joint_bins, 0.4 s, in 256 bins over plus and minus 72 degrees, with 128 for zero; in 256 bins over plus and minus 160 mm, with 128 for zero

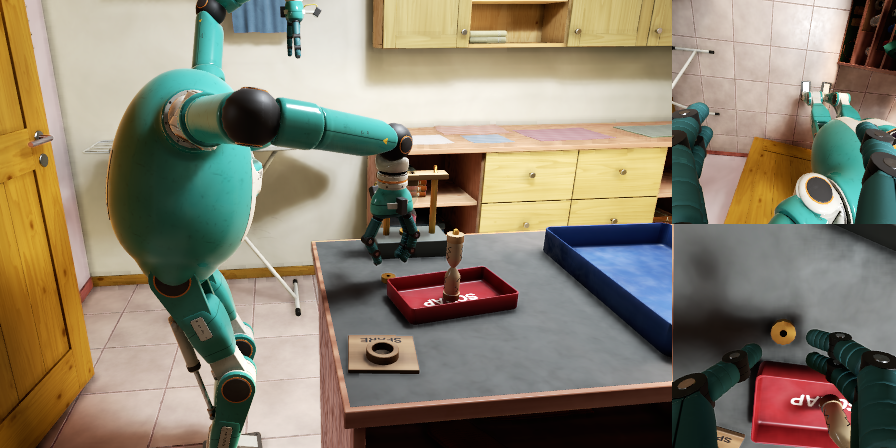R joints 67 95 -66 108 96 -76 12, 400 -425 923, 0 0 -100, 95 30 0, 39, tips 0 -29 145, 12 28 146, -12 28 147. L joints 17 138 25 96 -36 107 -62, 289 331 1297, 0 0 -100, 0 -100 0, 126, tips 0 75 145, 12 -74 147, -12 -74 147. Torso joints 476. Base. Camera 127 -1403 1355, 15 93 -34, 99 -16 -1

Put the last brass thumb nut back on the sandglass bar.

125 127 127 128 126 132 129 67 128 130 128 128 127 128 128 126 128 128 128 128 128 128 128 128 255 128 128 128 128 128 128 128 128 128 128 128 128 128
